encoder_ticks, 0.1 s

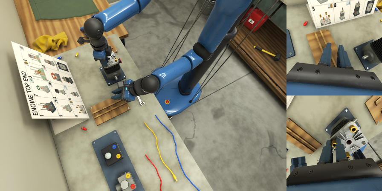R joints -40 50 41 0 -92 -131, 554 185 172, 0 0 -100, -16 -99 0, 14. L joints 32 -8 106 34 -60 134, 512 354 127, 76 -10 -64, -14 -99 0, 20. Torso joints 824. Base. Camera 418 678 853, -6 -39 -92, -100 8 3
1592,2621,2515,2050,1007,558,14,2408,1962,3251,2435,1360,3570,20,824,0,0,2048

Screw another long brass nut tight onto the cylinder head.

1592,2621,2514,2050,1007,558,5,2408,1962,3250,2435,1360,3570,20,824,0,0,2048
